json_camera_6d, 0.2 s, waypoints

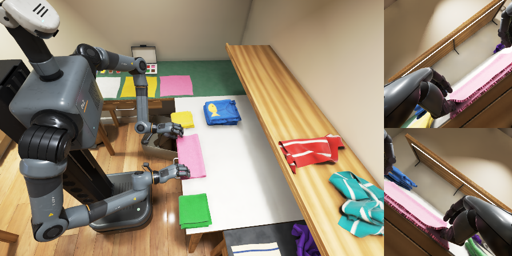R -44 229 957, 68 31 67, 69 -58 -43, 21, tips 17 29 124, 25 65 126, 6 69 126, -15 72 123. L -79 49 1104, 69 46 56, -72 45 53, 22, tips 17 -28 124, 25 -66 125, 6 -67 126, -15 -71 122. Base. Camera 1721, 5 -64 -77
{"right": {"position": [-0.044, 0.229, 0.957], "rotation": [-0.250, -0.756, 0.605, 0.694, -0.575, -0.433], "gripper": 0.021, "thumb": [0.017, 0.029, 0.124], "index": [0.025, 0.065, 0.126], "middle": [0.006, 0.069, 0.126], "ring": [-0.015, 0.072, 0.123]}, "left": {"position": [-0.079, 0.049, 1.104], "rotation": [0.010, 0.769, -0.639, -0.721, 0.448, 0.528], "gripper": 0.022, "thumb": [0.017, -0.028, 0.124], "index": [0.025, -0.066, 0.125], "middle": [0.006, -0.067, 0.126], "ring": [-0.015, -0.071, 0.122]}, "base": [0.000, 0.000, 0.000]}

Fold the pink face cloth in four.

{"right": {"position": [-0.045, 0.229, 0.955], "rotation": [-0.249, -0.756, 0.605, 0.694, -0.575, -0.433], "gripper": 0.054, "thumb": [0.017, 0.012, 0.123], "index": [0.027, 0.082, 0.125], "middle": [0.006, 0.081, 0.124], "ring": [-0.015, 0.078, 0.121]}, "left": {"position": [-0.081, 0.048, 1.103], "rotation": [0.010, 0.769, -0.639, -0.721, 0.448, 0.528], "gripper": 0.052, "thumb": [0.017, -0.012, 0.123], "index": [0.027, -0.081, 0.124], "middle": [0.006, -0.079, 0.124], "ring": [-0.016, -0.078, 0.121]}, "base": [0.000, 0.000, 0.000]}
